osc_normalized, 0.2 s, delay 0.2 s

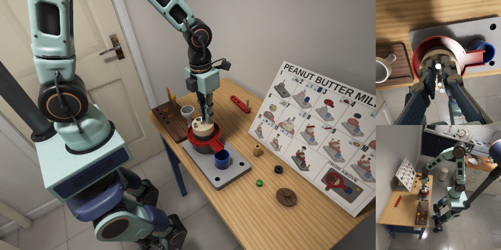R 382 -120 165, 0 0 -100, -1 -100 0, 11. Base. Camera 50 -575 640, 36 65 -67, 79 -59 -16

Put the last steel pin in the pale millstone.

[0.000, 0.000, 0.000, 0.000, 0.000, 0.000, 0.62, 0.000, 0.000, 0.000]
